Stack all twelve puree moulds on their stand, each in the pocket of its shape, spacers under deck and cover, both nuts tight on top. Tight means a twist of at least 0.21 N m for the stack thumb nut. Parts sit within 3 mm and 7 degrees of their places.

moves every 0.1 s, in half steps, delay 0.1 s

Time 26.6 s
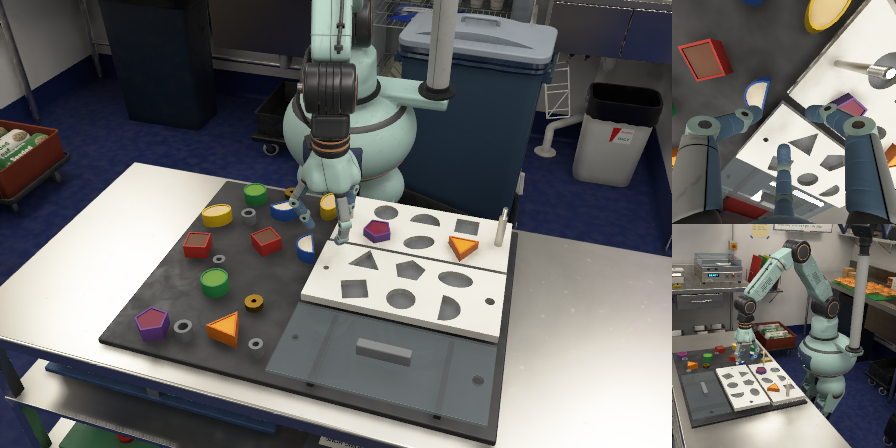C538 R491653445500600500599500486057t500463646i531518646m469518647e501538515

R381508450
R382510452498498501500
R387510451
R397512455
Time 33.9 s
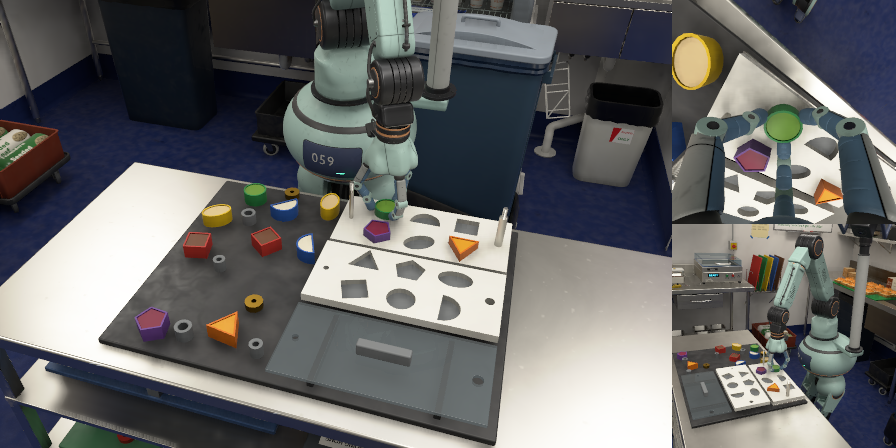C538 R527661474500600501598500482040t500471646i524513646m477513646e515530525

R500498500500506500500t500499500i501501500m499501500
R500494500t500497500i503502500m497502500
R500484500500504500500t500495500i504502500m496502500
R500472500t500494500i505503500m493504500
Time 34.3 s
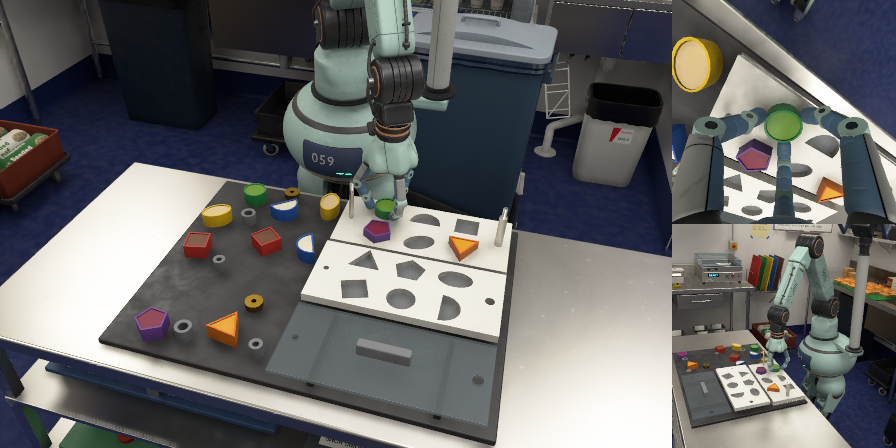C538 R527660474500600501598500479046t500467646i527515646m475515646e515529526

R496454501500502500500t500497500
R487436500500506500500m496502500
R462424499500522500500
R429422499500540500500
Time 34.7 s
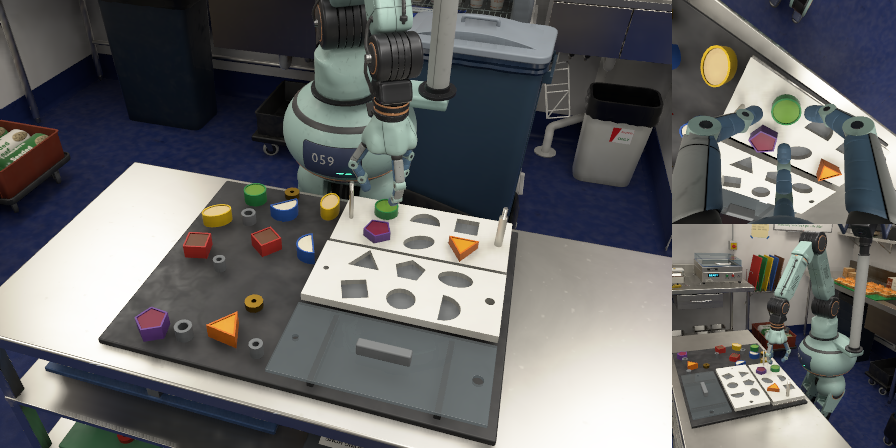C538 R521644474500600500594500467055t500464646i531517646m469518646e512524536

R399452500500552500500
R380486502501558502500
R372514500501560502500
R372532500501560502500
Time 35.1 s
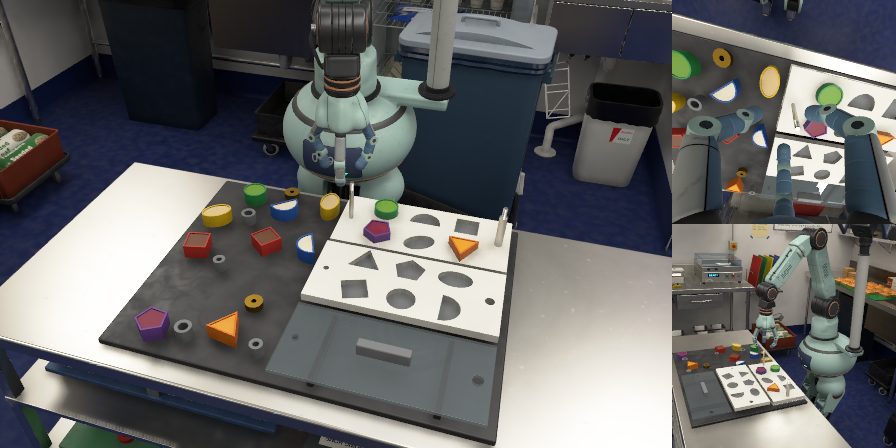C538 R499641474501600500576499435056t500464646i531518646m469518646e504522540

R370542502501562502500
R376544500500560503500
R386546500500554503500
R403548502500544503500
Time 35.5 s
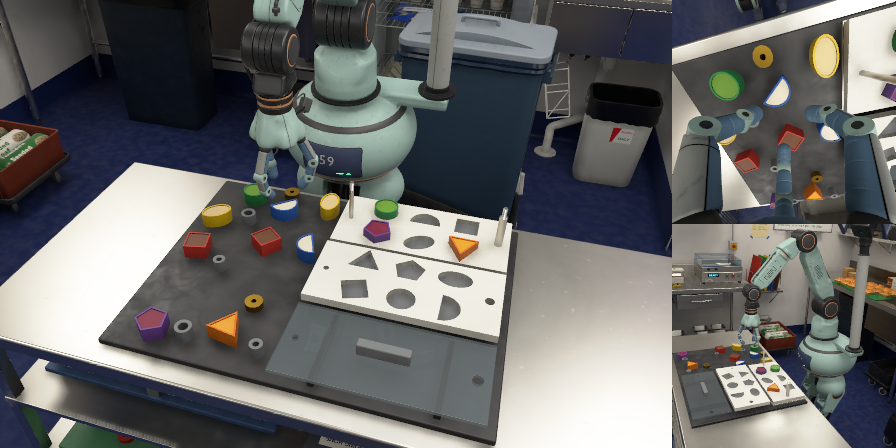C538 R472650475501600500541500409056t500464646i531518646m469518646e494527532

R433544501500528503500
R460538501500514503500
R479526499500506503500
R492514499
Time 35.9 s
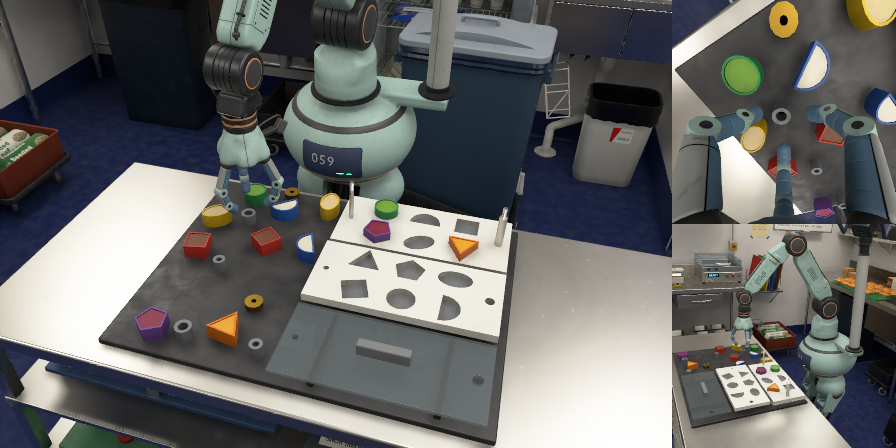C538 R461658475500600500527500404056t500464646i531518646m469518646e487531527

R497506500
hold
hold
hold
R501514502t500504500i496498500m504498500
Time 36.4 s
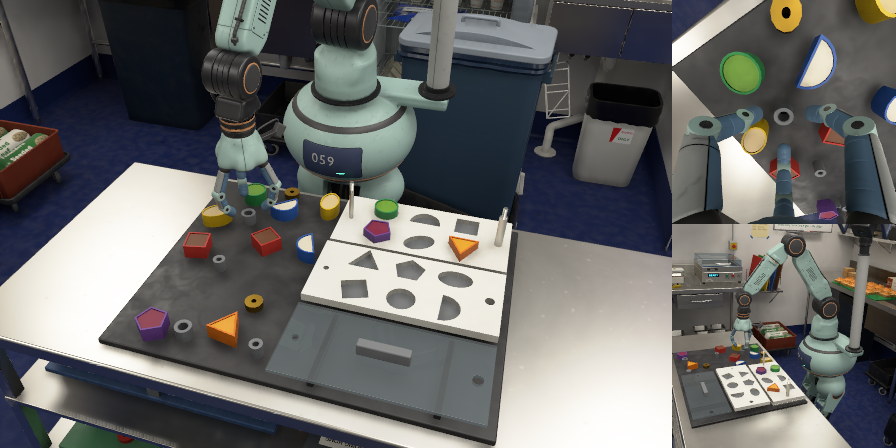C538 R461659475500600500527500404056t500464646i531518646m469518646e487531527

R500526503
R498528501t500504500i496498500m504498500
R499524498t500504500i496498500m504498500
R500518500t500504500i496498500m504498500
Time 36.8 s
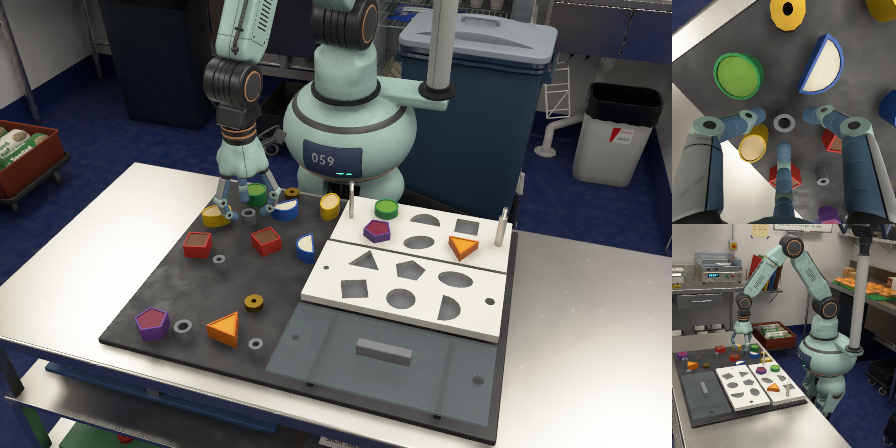C538 R461664475500600500527500404047t500469646i527516646m473516646e486534524

R500510500t500501500i498499500m501499500
Rt500504499i494497498m506496498
Rt500501500i498499499m502499499
R500500500t500505499i493496498m507496498
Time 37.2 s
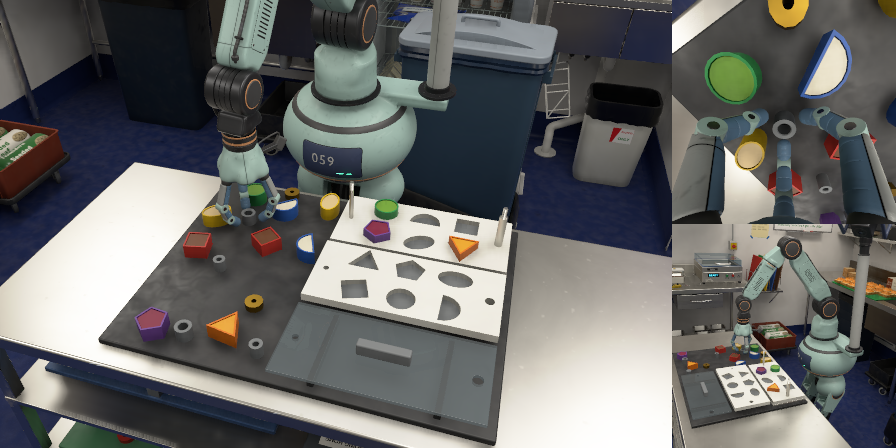C538 R461666475500600500527500404036t500473646i522513645m478513645e485535523

Rt500500501i499499500m501500500
Rt500502501i499499501m501499501
Rt500503501i499499502m501499502
Rt500504500
